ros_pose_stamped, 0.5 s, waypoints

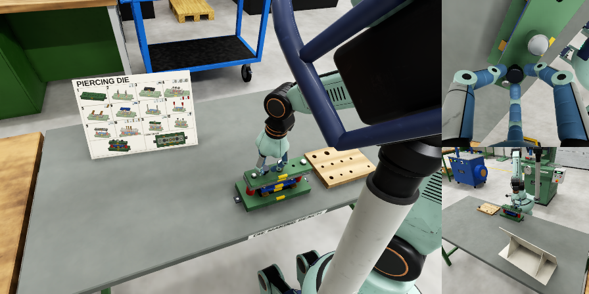R 292 142 155, 0 1 -100, -100 1 0, 29, tips 0 -23 147, 20 11 147, -19 11 146. Base. Camera -116 460 759, 64 -25 -73, -34 -94 3
pose: {position: {x: 0.2920, y: 0.1419, z: 0.1550}, orientation: {x: -0.702, y: 0.712, z: 0.002, w: 0.003}}
gripper: {position: 0.0292}
thumb: {thumb_x: 0.0000, thumb_y: -0.0226, thumb_z: 0.1467}
index: {index_x: 0.0200, index_y: 0.0111, index_z: 0.1470}
middle: {middle_x: -0.0193, middle_y: 0.0110, middle_z: 0.1464}
base: {forward: 0.0000, left: 0.0000, turn_left: 0.000}

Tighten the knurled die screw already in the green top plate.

pose: {position: {x: 0.2920, y: 0.1419, z: 0.1510}, orientation: {x: -0.806, y: 0.592, z: -0.002, w: 0.004}}
gripper: {position: 0.0087}
thumb: {thumb_x: 0.0000, thumb_y: -0.0129, thumb_z: 0.1443}
index: {index_x: 0.0087, index_y: 0.0048, index_z: 0.1437}
middle: {middle_x: -0.0103, middle_y: 0.0053, middle_z: 0.1431}
base: {forward: 0.0002, left: -0.0004, turn_left: 0.000}
